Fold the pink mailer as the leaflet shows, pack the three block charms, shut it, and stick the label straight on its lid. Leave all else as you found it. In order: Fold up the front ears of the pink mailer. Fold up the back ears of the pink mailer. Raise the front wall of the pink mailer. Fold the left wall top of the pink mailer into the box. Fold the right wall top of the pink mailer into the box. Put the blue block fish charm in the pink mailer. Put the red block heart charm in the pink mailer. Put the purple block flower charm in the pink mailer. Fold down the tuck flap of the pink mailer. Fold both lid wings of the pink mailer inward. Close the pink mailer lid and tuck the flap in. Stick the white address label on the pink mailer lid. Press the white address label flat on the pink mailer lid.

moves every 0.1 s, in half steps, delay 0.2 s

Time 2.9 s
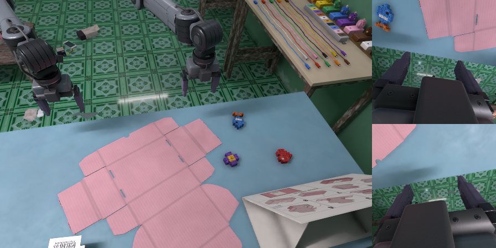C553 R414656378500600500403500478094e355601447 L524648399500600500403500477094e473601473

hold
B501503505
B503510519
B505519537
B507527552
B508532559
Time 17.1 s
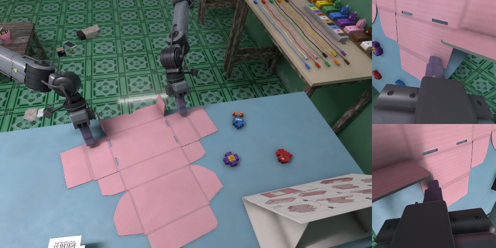C553 R432681360522586454538448423000e337617415 L514681400523586453463552577000e508625514

R525494404 L555494421e494490418
R522500407 L554500423
R522502407 L552502422
R521514415 L549512430
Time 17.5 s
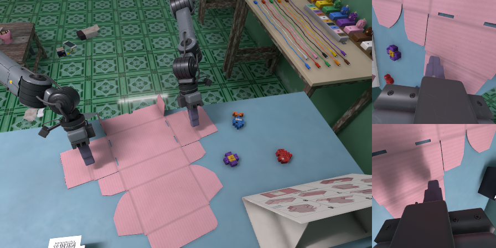C553 R438679338522586454538449423000e350616407 L526679381522586454463551577000e508623496

R517526430 L541526443500498500500
R510536460500498500500 L525536468
R502538486 L508536489
R497526499 L500526500
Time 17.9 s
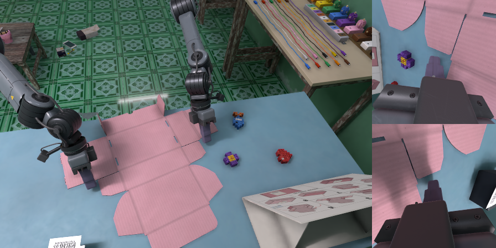C553 R442683323523586454538449423000e360613401 L535683369523586454462551577000e509618483

hold
hold
R514510511 L485508496
R526510518 L472508491
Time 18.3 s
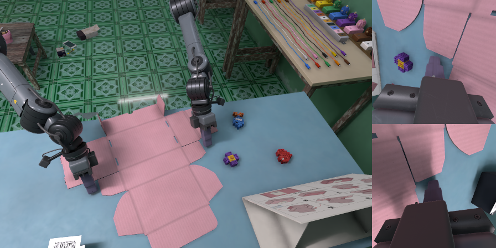C553 R442686322523586454538448424000e363612400 L535686368523586454462552577000e509617480

R530502521 L471500490
R520490515 L484488494
R520478515 L482476495
R523466511 L478466491
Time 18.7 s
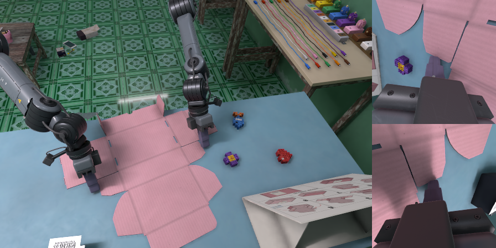C553 R444685323521586453539449423000e364613401 L533685367524586455462551577000e508617479

R528462513 L472464487
R524466513 L475466490
R504486505 L496488500
R481514493 L517516512
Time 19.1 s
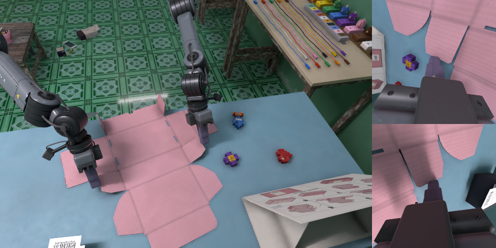C553 R446678324521586453539449423000e364612400 L531677366525586455462552577000e508617480

R476540491501500497500 L523540516
R481550493 L516548510
R493534499 L506534504
hold
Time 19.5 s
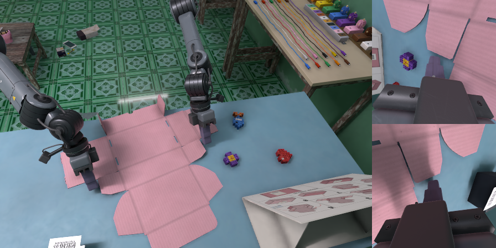C553 R442685323523586454538449423000e362612401 L535684368523586454462551577000e509617480

hold
hold
R510500506 L491500495
R521496512 L480498490
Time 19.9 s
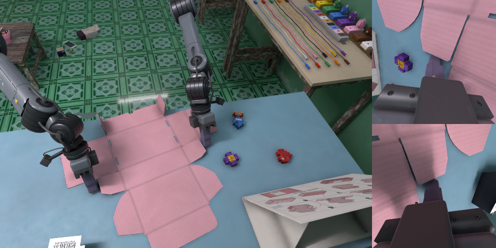C553 R442686323523586454538448423000e363613401 L535686368523586454462552577000e509617480

R526480512 L474480488
R531460514 L469460486
R547452524 L452454478
R562456533 L438458472499504503500
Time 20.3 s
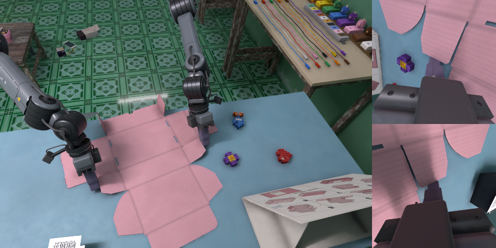C553 R445681324521586453538448423000e363613401 L532681367524586454462552577000e508617480

R562468533 L436468473
R567482534 L433480470
R565500533 L433498472
R558516530 L439514474
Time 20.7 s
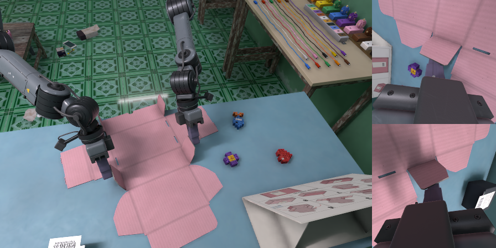C553 R456673330523586454538448423000e368613401 L521673361523586454462552577000e505617477

R546530522 L453530480
R535538517 L465540483
R518542509 L480542492
R506538504 L495540498
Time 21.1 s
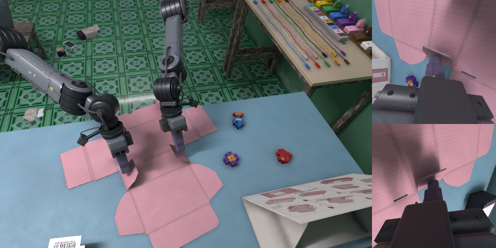C553 R468678336523586454538449423000e377613402 L509678356523586454462552577000e500615471

R498530501 L500530500
L503512501
R492482497 L506482504
R488450497 L512448507e509510518
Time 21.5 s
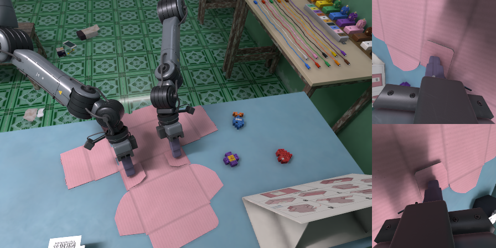C553 R470684336523585454538448423000e381612403 L507684355522586453462552577000e498614468

R488428494 L511418508
R490426498 L505412515
R484440517506500504500 L488438541503500501500
R477460540514500507540 L465476570509500505540
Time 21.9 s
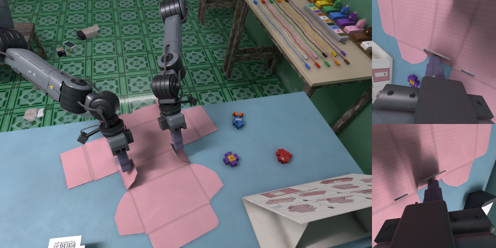C553 R467671336523586454538448423000e376613402 L509669357523586453463552577000e500617473

R473486559518500509540 L440504579514500507540
R473508568520500510540 L427516570516500506540
R478522570523500511540 L419522563517500507540
R484534569523500511540 L420524565517500507540
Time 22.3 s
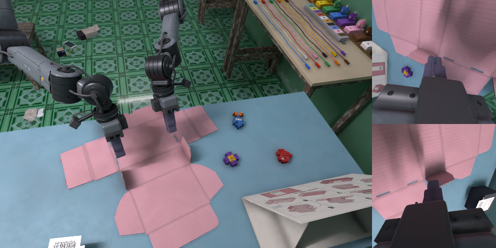C553 R462666347518592465541460418013e377619410 L498667372519590461461543581018e496623483

R492546563523500511540 L425526571517500507540
R495556551524502513540 L434528576515500508540
R497558530524500513537 L443530576515500508533
R498552514523500511500 L451532574517500507500
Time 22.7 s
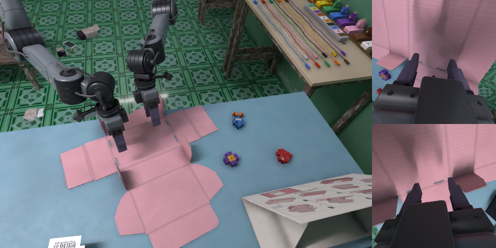C553 R459676360509598481543479412071e384622419 L481673388513595472458531586075e487628491

R498542505522500509500 L463538557512500506500
R501530502520500510500 L478542537506500504500
R502514499512500507500 L493528519
R502502499
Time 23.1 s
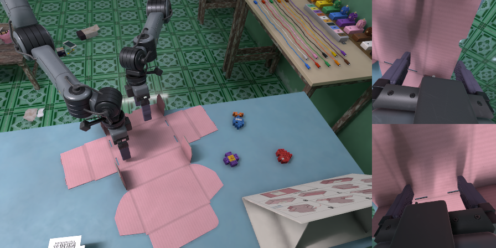C553 R458686363501600498544498410093e393618416 L473681401509598480457522588094e483631500

hold
hold
L500500500
hold
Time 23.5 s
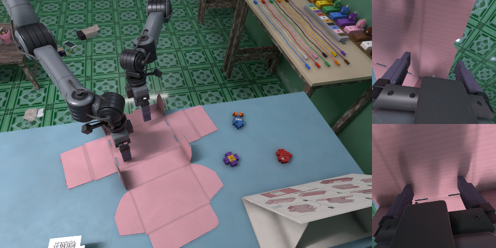C553 R459686363500600500544500410093e394617415 L473682401509598481457521588094e483631500

R498508501 L498516501
R495522504503498501500 L496542500500498500500
R496524506 L499546494502496499500
R494526507504498503500 L507524483
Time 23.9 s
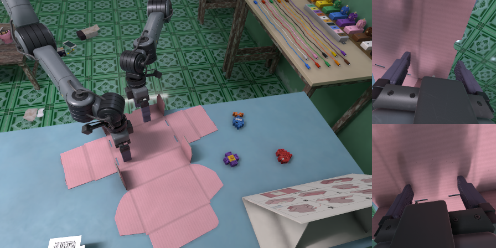C553 R459686362500600500545500411093e394617415 L472686401509598481457521588094e485630500

L510498480
L507486488
L507470488
L509456482
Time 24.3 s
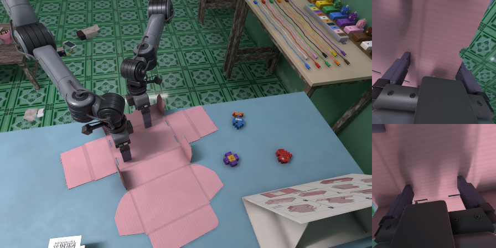C553 R459686362500600500544500410093e394616415 L473688398510598482456520587094e485630497

R494526510 L509448478
L511444472496498500500
L516442464490498498500
L520448453487498495500
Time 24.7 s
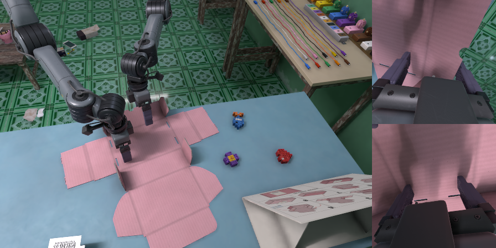C553 R459686362500600500544500410093e394616415 L475679395510598482456520588094e482629494

L524456449486498493500
L525464450486498493500
L520478464488500494500
L512494479
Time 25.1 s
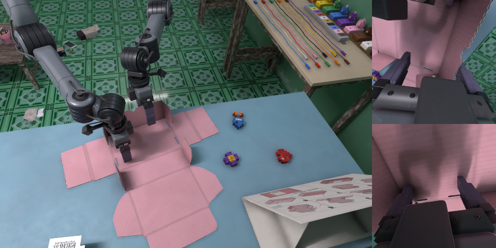C553 R459686362500600500544500410093e394617415 L480670385514595473457530585094e486627488

L506518490504500503500
L504550498514498507500
L503566501523498511500
L501568502527500514500
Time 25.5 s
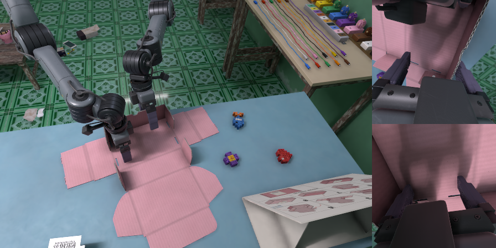C553 R459686362500600500544500410093e394616415 L482674382512597477457526586094e485626484

L498556505528500513500
L497540508527500514500
L493530512521500512500
L489532523517500507500
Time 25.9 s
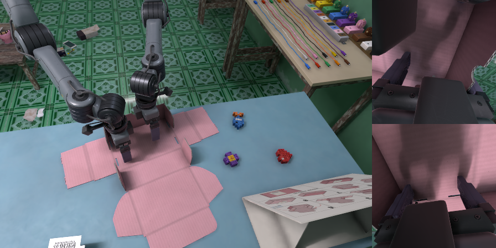C553 R459686362500600500544500410093e394617415 L481686383501600497455503589094e479622474

R495512504500496500500 L486536527513500505500
R502490495496496497500 L487536528
R515472471491498495500 L487536528512500506500
R526464443488498494500 L487536528
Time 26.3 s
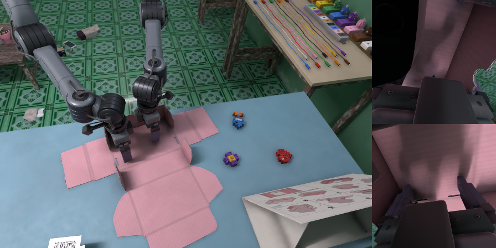C553 R460686361501600499545499411093e393617415 L481687383500600500455500589094e479621472

R534474431488498494500
R537490425488500494500
R522504425488500494500
R499510428488500493500
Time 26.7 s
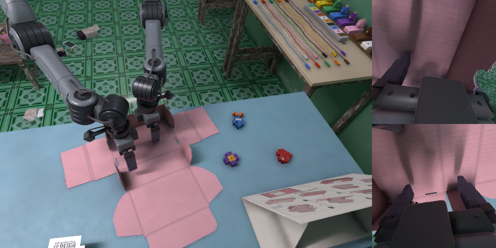C553 R468680346505599490545489412093e398607404 L481687383500600499455501589094e479621473

R474514441488500493500
R460516463486500493500
R464516486489500496500
R480512501
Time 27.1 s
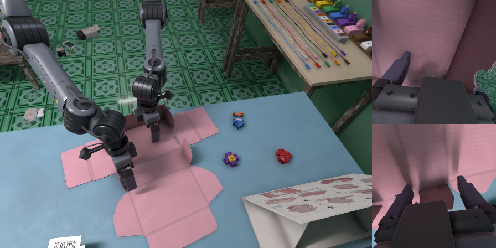C553 R466681331510597480544478413093e396603399 L481687383500600499455501589094e479621473

R494504505
hold
hold
hold
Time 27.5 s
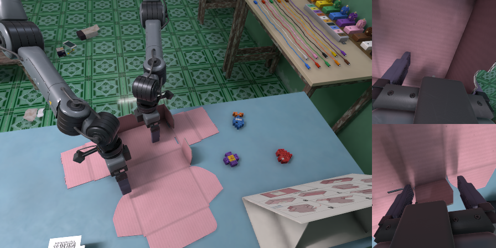C553 R464682330511597478544476414093e394604399 L481687383500600499454501589094e479621473

hold
R491506509
R488506512
R488506512
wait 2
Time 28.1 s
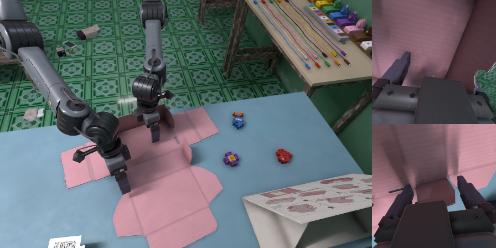C553 R463683331511597478544476414093e393605399 L481687383500600499454501589094e479621473

R483502521500504500500
R475496536502506499500e469538528
R472488538506504504500
R476482538512500507500
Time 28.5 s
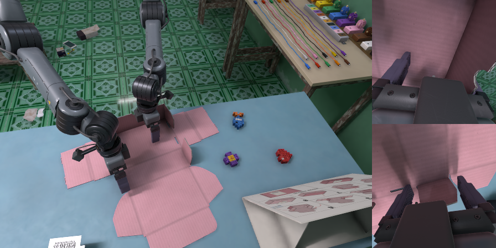C553 R462682333511597478543475413094e389609402 L481687383500600499454501589094e479622473

R480476541518500509500
R477474544523500511500
R474474548526500512500
R474476552527498514500
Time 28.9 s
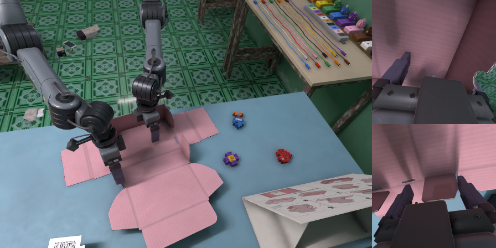C553 R458675338507599486542484411094e392610405 L481687384500600500455500589094e479622473

R475484559523498511500
R474494561517498507500
R472506562512500507500
R472518562
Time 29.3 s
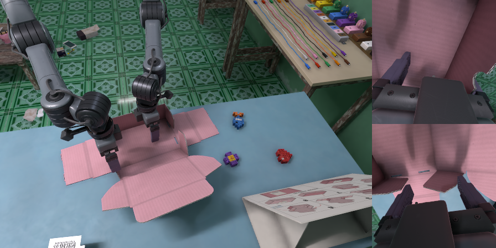C553 R455667346501600499543499410094e399612411 L481687384500600500455500589094e479622473

R473534559506500504500
R476548556503500501472
R482548542
hold
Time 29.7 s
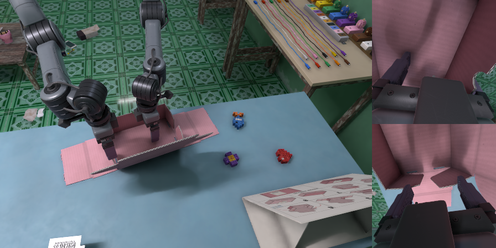C553 R451667355501600498543498410093e398619422 L481687384500600500455500589094e479621473

R489542528
hold
hold
hold
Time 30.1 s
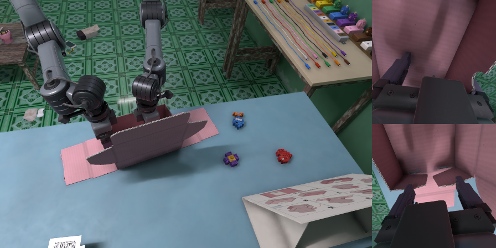C553 R450668357501600498543498410070e398619423 L481687384500600500455500589094e479622473

hold
hold
Le488496488
hold
Le484494490
